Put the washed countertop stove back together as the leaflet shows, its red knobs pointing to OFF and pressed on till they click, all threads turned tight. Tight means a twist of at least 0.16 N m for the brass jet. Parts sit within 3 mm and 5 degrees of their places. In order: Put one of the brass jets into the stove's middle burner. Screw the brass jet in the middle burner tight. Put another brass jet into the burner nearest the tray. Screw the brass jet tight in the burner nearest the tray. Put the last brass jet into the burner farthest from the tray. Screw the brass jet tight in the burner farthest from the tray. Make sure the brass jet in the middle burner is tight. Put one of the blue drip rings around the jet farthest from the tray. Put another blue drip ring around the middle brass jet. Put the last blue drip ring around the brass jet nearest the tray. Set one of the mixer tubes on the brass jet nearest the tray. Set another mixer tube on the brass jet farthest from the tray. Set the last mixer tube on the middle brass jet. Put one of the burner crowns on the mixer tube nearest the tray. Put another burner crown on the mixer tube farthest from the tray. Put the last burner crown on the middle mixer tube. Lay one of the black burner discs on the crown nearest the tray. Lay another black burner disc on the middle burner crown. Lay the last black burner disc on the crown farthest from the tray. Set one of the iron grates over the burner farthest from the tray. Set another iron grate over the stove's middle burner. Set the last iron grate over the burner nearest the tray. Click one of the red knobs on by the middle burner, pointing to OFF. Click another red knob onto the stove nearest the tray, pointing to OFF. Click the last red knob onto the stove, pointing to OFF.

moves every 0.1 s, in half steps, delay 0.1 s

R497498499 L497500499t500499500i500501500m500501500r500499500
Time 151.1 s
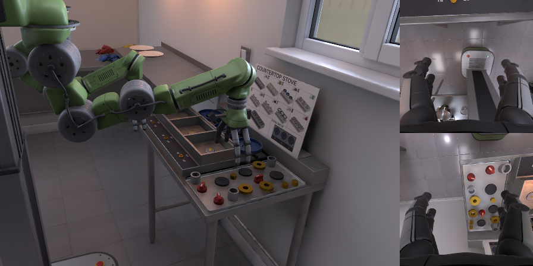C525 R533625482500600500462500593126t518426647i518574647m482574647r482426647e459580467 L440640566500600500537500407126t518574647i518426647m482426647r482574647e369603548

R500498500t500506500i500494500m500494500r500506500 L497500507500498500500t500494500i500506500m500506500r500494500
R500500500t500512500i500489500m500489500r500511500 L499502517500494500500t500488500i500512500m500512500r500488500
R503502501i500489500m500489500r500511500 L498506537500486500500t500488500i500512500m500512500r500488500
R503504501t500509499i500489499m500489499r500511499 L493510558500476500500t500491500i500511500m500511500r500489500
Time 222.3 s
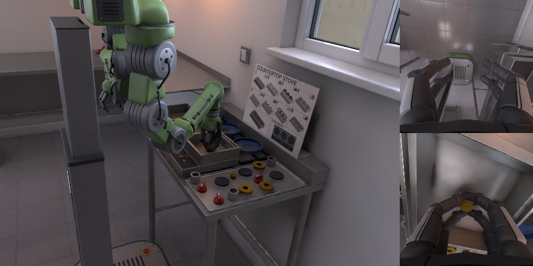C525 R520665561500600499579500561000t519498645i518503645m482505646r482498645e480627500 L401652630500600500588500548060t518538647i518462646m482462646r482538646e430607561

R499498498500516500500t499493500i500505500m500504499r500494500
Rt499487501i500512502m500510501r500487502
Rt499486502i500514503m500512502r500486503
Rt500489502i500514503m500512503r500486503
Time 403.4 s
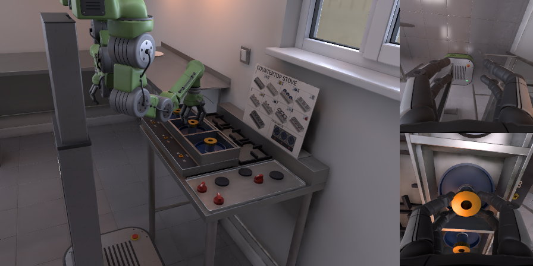C525 R500656603500600500415500447039t519472646i518528646m482527646r482474646e466614537 L382652656500600500587500548060t518538647i518462646m482462646r482538646e411610588

R499506498i502477492m502479493r502519494
R499506498i502477492m502479493r502519494
R498506497i502477492m502479493r502519494
R499504496i502477492m502479493r502519494
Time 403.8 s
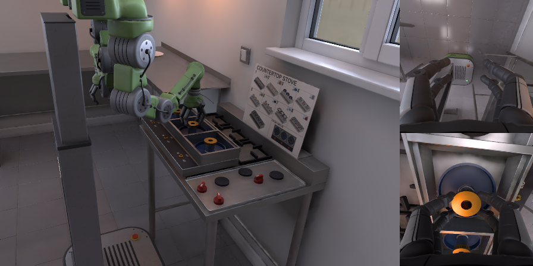C525 R501657603500600500415500447039t519472646i518528646m482527646r482474646e466615537 L382652656500600500587500548060t518538647i518462646m482462646r482538646e411610588

Ri502477492m502479493r502519494
Ri502477492m502479493r502519494
Ri502477492m502479493r502519494
R499502498t499512496i502482495m502484495r502515496
Rt500504499i501494499m501494499r501505499
Rt500499500i500501500m500501500r500499500
Rt500499500i500501500m500501500r500499500
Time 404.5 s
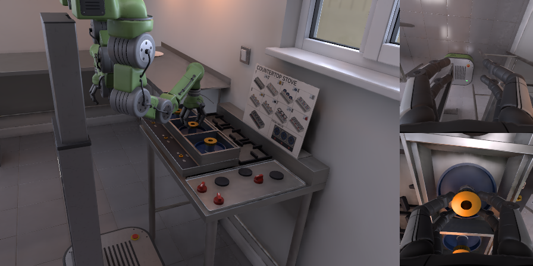C525 R501658603500600500415500447042t519471646i518529646m482528646r482473646e466615537 L381652656500600500587500548060t518538647i518462646m482462646r482538646e411610588

Rt500498500i500502500m500502500r500499500
Rt500498500i500502500m500502500r500498500
Rt500495500i500504500m500505500r500494500
Ri500505500m500506500r500492500
Rm500504500r500494500
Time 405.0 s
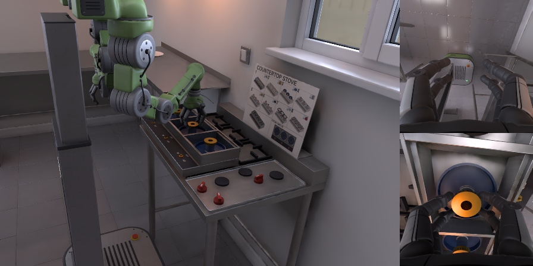C525 R501658603500600500415500447049t519467646i518532646m482531646r482469646e466615537 L382652656500600500587500548060t518538647i518462646m482462646r482538646e411610588

hold
Rt500500501
hold
R498496497t500497501i500502501m500503501r500498501
R498486497
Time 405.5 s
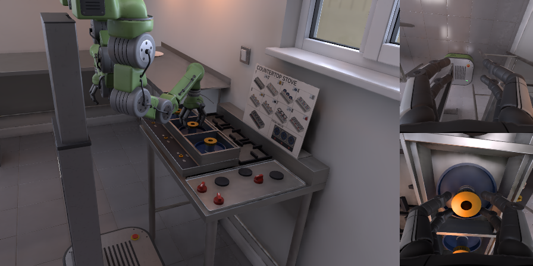C525 R500658603500600500415500447054t519465647i518535646m482535646r482465646e465615537 L382652656500600500587500548060t518538647i518462646m482462646r482538646e411610588

R502476496i500502500
R514470486r500499500
R530472473
R553482453
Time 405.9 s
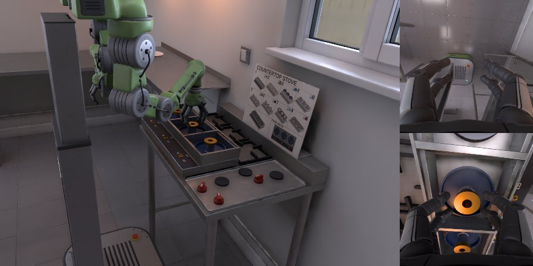C525 R505652599500600500415500447059t519462647i518537646m482537647r482463647e466612536 L381652656500600500587500548060t518538647i518462646m482462646r482538646e411610588

R572492438
R583498430500502500500
R585500426
R585498426499502498500
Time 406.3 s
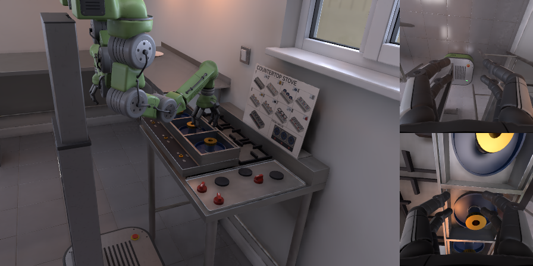C525 R520652587499600501415500448059t519462647i518537646m482537647r482463647e471611531 L382652656500600500587500548060t518538647i518462646m482462646r482538646e411610588

R585498426
R587500428
R587500428499502498500
R585500426
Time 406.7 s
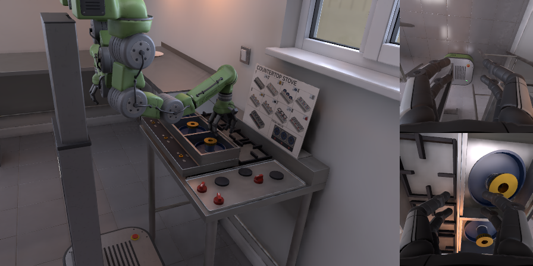C525 R538652572499600500414500449059t519462647i518537646m482537647r482463647e478610528 L382652656500600500587500548060t518538647i518462646m482462646r482538646e411610588

R585500426
R585500426499502498500
R584502427e550480486
R585504426
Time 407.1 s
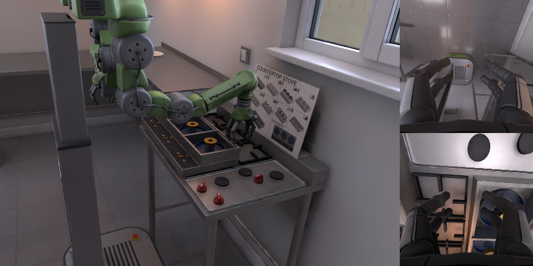C525 R558653555499600500414499450059t519462647i518537646m482537647r482463647e488606525 L382652656500600500588500548060t518538647i518462646m482462646r482538646e411610588

R587504428
R585508429501502497500
R585510429
R583518430499502498500
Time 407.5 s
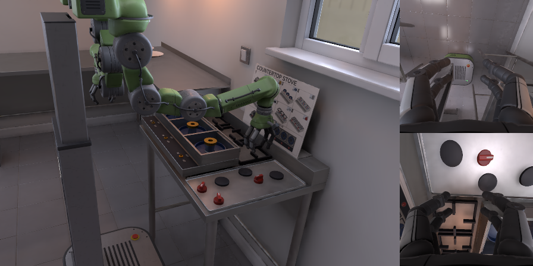C525 R574655542499600500413499450059t519462647i518537646m482537647r482463647e501602522 L382652655500600500587500548060t518538647i518462646m482462646r482538646e411610588

R580522432
R563532446501502497500
R544538461
R523534480
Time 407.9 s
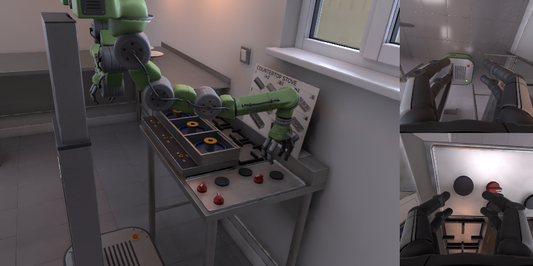C525 R588661530498600500413498451059t519462647i518537646m482537647r482463647e512598518 L382652655500600500587500548060t518538647i518462646m482462646r482538646e411610588

R508524494
R497514502
hold
hold
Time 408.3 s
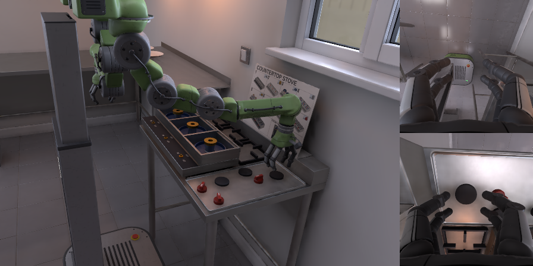C525 R589665530499600500413500451059t519462647i518537646m482537647r482463647e513599517 L382652655500600500587500548060t518538647i518462646m482462646r482538646e411610588

R498500501
hold
hold
R498504501
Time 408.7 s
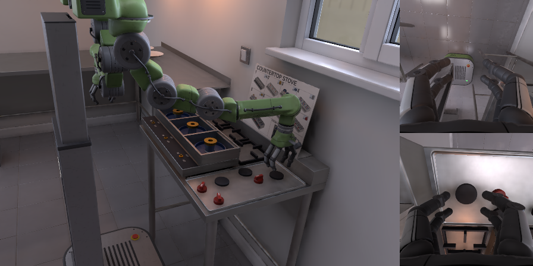C525 R589665530500600500413500451059t519462647i518537646m482537647r482463647e513599518 L382652655500600500588500548060t518538647i518462646m482462646r482538646e411610588

R498512501
R498528501
R498538501
R498542501
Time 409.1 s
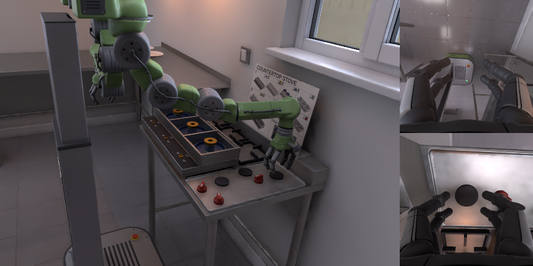C525 R589670530499600500413499451059t519462647i518537646m482537647r482463647e513600518 L382652655500600500587500548060t518538647i518462646m482462646r482538646e411610588

R497536499
R499526498
R497516499
hold
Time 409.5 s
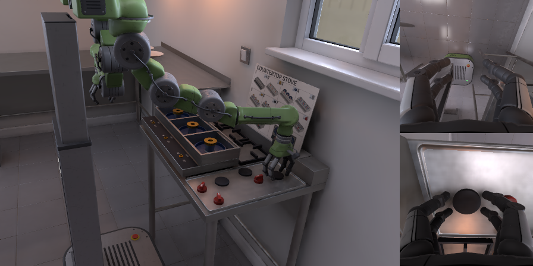C525 R589677530499600500413499451059t519462647i518537646m482537647r482463647e514601518 L382652655500600500587500548060t518538647i518462646m482462646r482538646e411610588

R497500499
hold
Rt500503500i500497501m500497500r500503500
Rt500509500i500492501m500491500r500509500
Rt500512500i500488500m500488500r500512500
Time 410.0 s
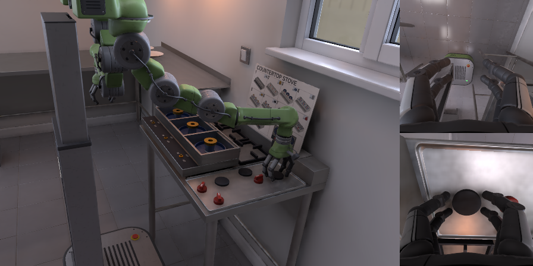C525 R589677530500600500413500451054t519465647i518535647m482534647r482465647e514601518 L382652655500600500587500548060t518538647i518462646m482462646r482538646e411610588

Rt500513500i500488500m500488500r500512500
Rt500503499i500496499m500496499r500504499
Rt500508497i500488497m500487496r500511497
Rt499514495i500478493m500478492r500520493
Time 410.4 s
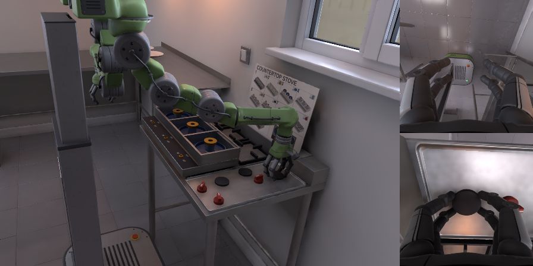C525 R589677530500600500413500451042t519471647i518529647m482529647r482471647e514601518 L382652655500600500587500548060t518538647i518462646m482462646r482538646e411610588

Rt499517494i500475491m500475491r500524491
Rr500523492
Ri500477492
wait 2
R498484501
R496470501
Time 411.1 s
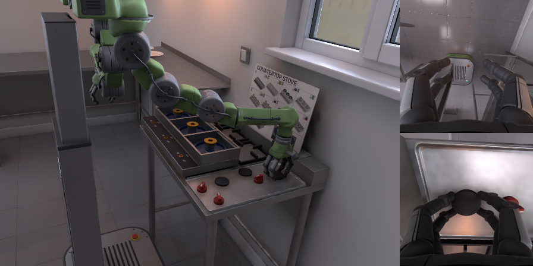C525 R589676530499600500413500451039t519473646i518528646m482527646r482473646e514601518 L382652655500600500587500548060t518538647i518462646m482462646r482538646e411610588

R489446505
R475428509
R451420521
R429426531
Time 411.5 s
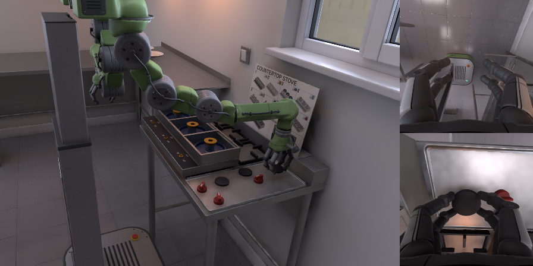C525 R586665531500600500413500451039t519473646i518528646m482527646r482473646e508602518 L382652655500600500587500548060t518538647i518462646m482462646r482538646e411610588

R413440539
R406452543
R402466544
R399472543499502503500
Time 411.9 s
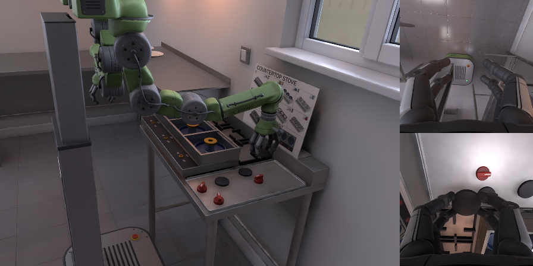C525 R568654539501600500413501451039t519473646i518528646m482527646r482473646e492606520 L382652655500600500587500548060t518538647i518462646m482462646r482538646e411610588

R397480544
R396484546499500503500
R396490546
R396492546
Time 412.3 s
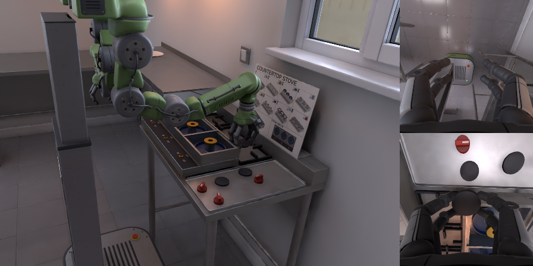C525 R548650549501600500412501452039t519473646i518528646m482527646r482473646e477609520 L382652655500600500588500548060t518538647i518462646m482462646r482538646e411610588

R399496546
R403498543
R416498537
R434500527
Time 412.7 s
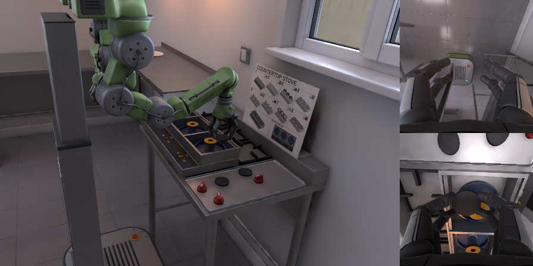C525 R526649559501600500412501452039t519473646i518528646m482527646r482473646e465611518 L382652656500600500588500548060t518538647i518462646m482462646r482538646e411610588

R458508516
R480514506
hold
hold
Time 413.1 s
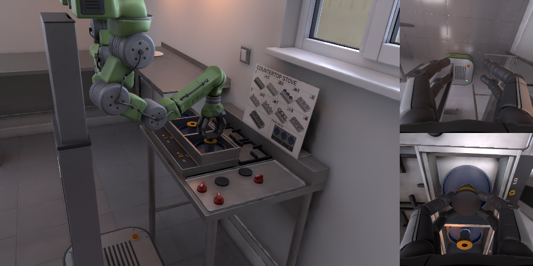C525 R520651561500600500412500452039t519473646i518528646m482527646r482473646e462612517 L382652656500600500588500548060t518538647i518462646m482462646r482538646e411610588

hold
hold
hold
R499500498
hold
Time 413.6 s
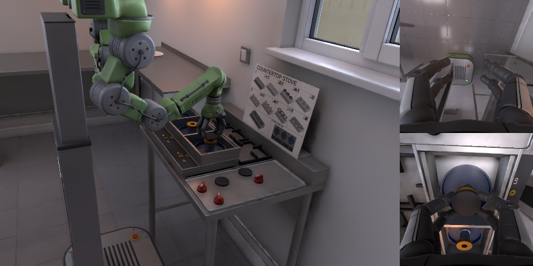C525 R520651561500600500412500452039t519473646i518528646m482527646r482473646e462612517 L382652656500600500587500548060t518538647i518462646m482462646r482538646e411610588

R499502498
R499504498
R499506498
R499508498
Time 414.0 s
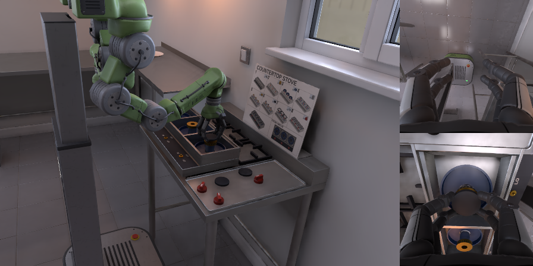C525 R520652561500600500412500452039t519473646i518528646m482527646r482473646e462613517 L382652656500600500587500548060t518538647i518462646m482462646r482538646e411610588

R499508498
R499508498
R499510498
R499508498
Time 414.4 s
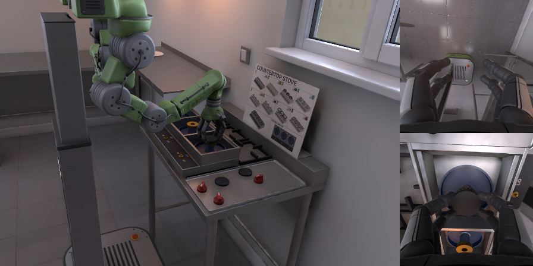C525 R520655561500600500412500452039t519473646i518528646m482527646r482473646e462614517 L382652656500600500587500548060t518538647i518462646m482462646r482538646e411610588

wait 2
R499502498t500512497i500483495m500482495r500517495
Rt500504499i500494499m500494499r500506499
Rt500499500i500501500m500501500r500499500
Rt500499500i500501500m500501500r500499500
Rt500498500i500501500m500502500r500499500
Rt500498500i500502500m500502500r500498500
Rt500494500i500506500m500506500r500495500
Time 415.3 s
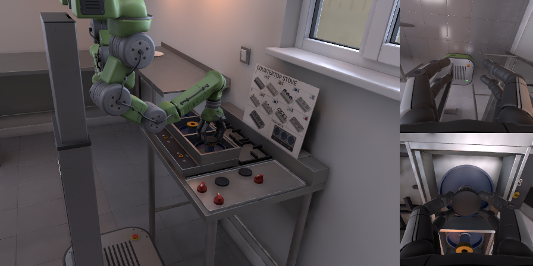C525 R520655561500600500412500452044t519470646i518530646m482530646r482470646e462615517 L382652656500600500587500548060t518538647i518462646m482462646r482538646e411610588

Rt499493500i500507500m500507500r500493500
Rt499495500i500505500m500505500
Rm500502500r500497500
hold
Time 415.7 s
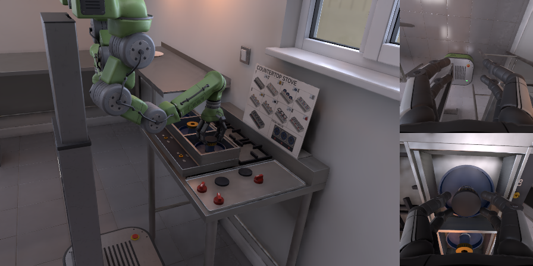C525 R521655561500600500412500452056t518464646i518536646m482536646r482464646e462615517 L382652656500600500587500548060t518538647i518462646m482462646r482538646e411610588

hold
R499496498t500499500i500501500m500501500r500499500
R499486498
R502476496
R518474483i500501500m500501500
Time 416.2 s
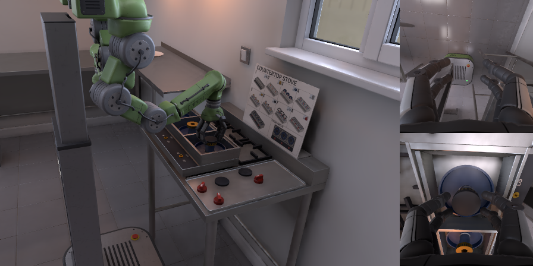C525 R521653561500600500412500452058t518463646i518537646m482537646r482463646e462613517 L382652656500600500587500548060t518538647i518462646m482462646r482538646e411610588

R538480467
R563488451
R582496438
R591504432
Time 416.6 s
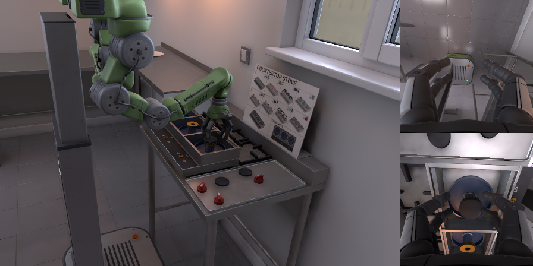C525 R530650553500600500412500452058t518463646i518537646m482537646r482463646e468610517 L381652656500600500587500548060t518538647i518462646m482462646r482538646e411610588

R593510431
R590520433
R583532437
R563548451
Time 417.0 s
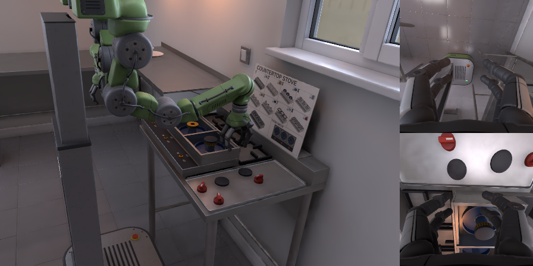C525 R549653540499600500412499452058t518463646i518537646m482537646r482463646e480610517 L382652655500600500587500548060t518538647i518462646m482462646r482538646e411610588

R541556468
R518548483
R504532495
R497516499
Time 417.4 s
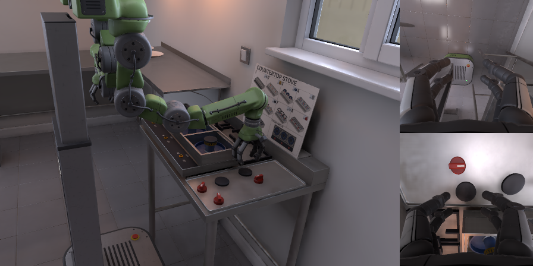C525 R557664533499600500412499452058t518463646i518537646m482537646r482463646e483613516 L382652655500600500587500548060t518538647i518462646m482462646r482538646e411610588

hold
hold
hold
hold
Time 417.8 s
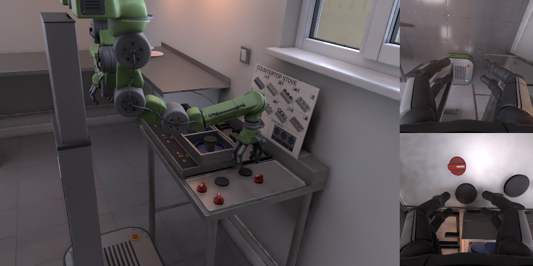C525 R557665534500600500412500452058t518463646i518537646m482537646r482463646e483614516 L382652655500600500588500548060t518538647i518462646m482462646r482538646e411610588

hold
hold
R497500499
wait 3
R500506500500502500500
R500514500
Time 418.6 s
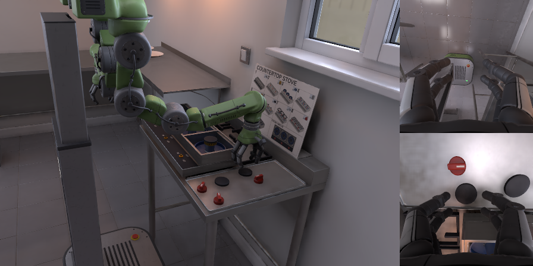C525 R557666534500600500412500452058t518463646i518537646m482537646r482463646e483614516 L382652655500600500587500548060t518538647i518462646m482462646r482538646e411610588

R500526500
R500536500
R499540498
R499536498
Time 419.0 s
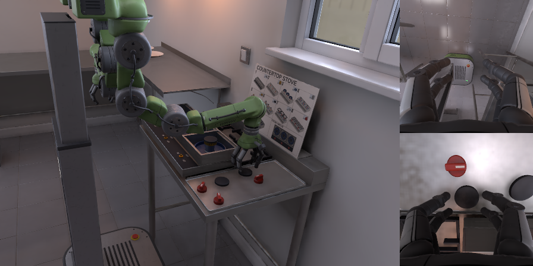C525 R557673534499600500412499453058t518463646i518537646m482537646r482463646e483617516 L382652655500600500587500548060t518538647i518462646m482462646r482538646e411610588

R499526498
R499516498502502499500
hold
hold
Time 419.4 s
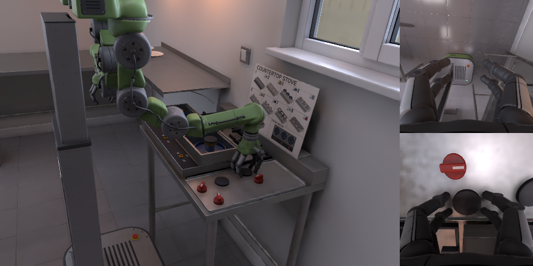C525 R557677534500600500412500453058t518463646i518537646m482537646r482463646e483618515 L382652655500600500587500548060t518538647i518462646m482462646r482538646e411610588

hold
R498500501t500503500i500497500m500497500r500503500
Rt500508500i500492500m500492500r500508500
Rt500512500i500488500m500488500r500512500
Rt500512500i500488500m500488500r500512500
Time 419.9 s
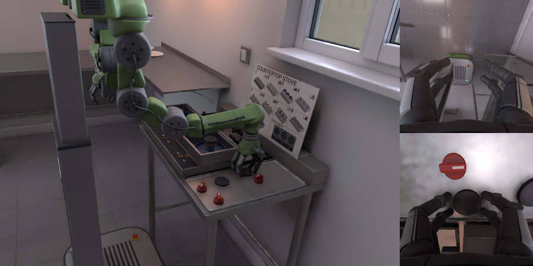C525 R557677534500600500412500453046t518470647i518531647m482531646r482469646e483618516 L382652655500600500587500548060t518538647i518462646m482462646r482538646e411610588

Rt500501500i500498500m500498500r500502500
Rt500506498i500490497m500490497r500510497
Rt500512495i500480493m500480493r500519493
Rt500516495i500476492m500476492r500523492
Rt500515495m500478493
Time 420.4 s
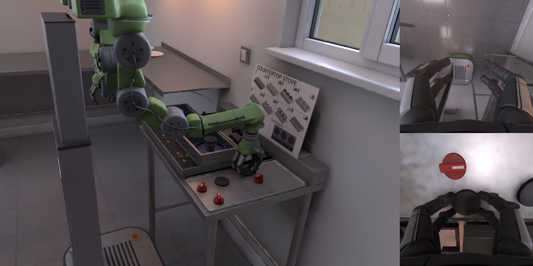C525 R557677534500600500412500453040t518472646i518528646m482528646r482472646e483618515 L382652655500600500587500548060t518538647i518462646m482462646r482538646e411610588

Ri500478493
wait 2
R499484498
R497466499
R497438499
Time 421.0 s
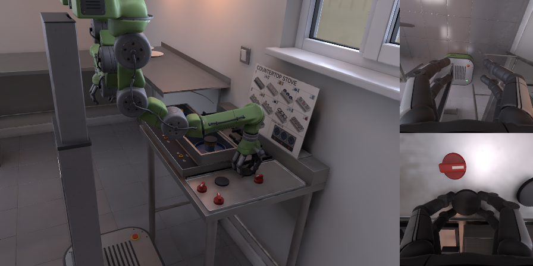C525 R557675534500600501412500453039t519473646i518528646m482527646r482472646e483617515 L382652655500600500587500548060t518538647i518462646m482462646r482538646e411610588

R493414500
R480398499
R468394499
R454414499498498501500
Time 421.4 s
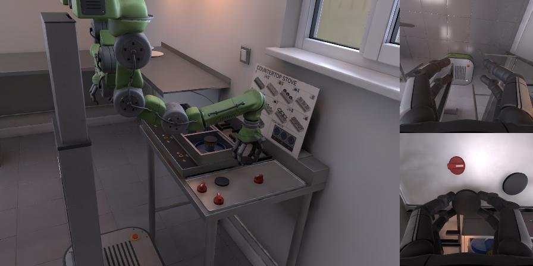C525 R555658534501600501412501453039t519473646i518528646m482527646r482472646e481611515 L382652655500600500587500548060t518538647i518462646m482462646r482538646e411610588

R445442501
R451472502
R465488502
R481496501
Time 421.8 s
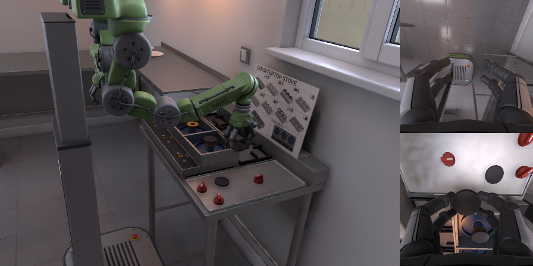C525 R545647534501600500412501453039t519473646i518528646m482527646r482472646e474608514 L381652655500600500587500548060t518538647i518462646m482462646r482538646e411610588

hold
R499498498
hold
hold
